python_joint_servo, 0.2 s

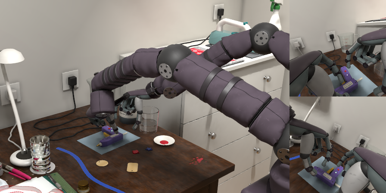R joints -23 68 -7 71 -31 -3 35, 798 105 90, 11 34 -93, 94 25 21, 51, tips 15 -4 139, 15 88 141, 6 35 80, -9 32 70, -22 32 63. L joints 4 61 -7 58 57 27 -55, 814 164 84, 13 -50 -86, -98 7 -19, 36, tips 15 -5 140, 20 -39 132, 4 -72 141, -8 -23 76, -22 -25 70. Torso joints 508. Camera -342 1025 765, 70 -62 -36, -66 -75 3
right.servo_j([-0.397, 1.191, -0.117, 1.238, -0.540, -0.046, 0.616])
right.gripper.move(0.051)
right.move_thumb(0.015, -0.004, 0.139)
right.move_index(0.015, 0.088, 0.141)
right.move_middle(0.006, 0.035, 0.080)
right.move_ring(-0.009, 0.032, 0.070)
right.move_little(-0.022, 0.032, 0.063)
left.servo_j([0.069, 1.067, -0.126, 1.012, 0.999, 0.467, -0.960])
left.gripper.move(0.036)
left.move_thumb(0.015, -0.005, 0.140)
left.move_index(0.020, -0.039, 0.132)
left.move_middle(0.004, -0.072, 0.141)
left.move_ring(-0.008, -0.023, 0.076)
left.move_little(-0.022, -0.025, 0.070)
torso.move(0.508)

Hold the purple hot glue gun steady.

right.servo_j([-0.399, 1.188, -0.119, 1.242, -0.538, -0.048, 0.616])
right.gripper.move(0.050)
left.servo_j([0.069, 1.067, -0.127, 1.011, 0.999, 0.468, -0.958])
left.move_thumb(0.014, -0.004, 0.140)
left.move_middle(0.004, -0.072, 0.140)
left.move_little(-0.021, -0.025, 0.070)
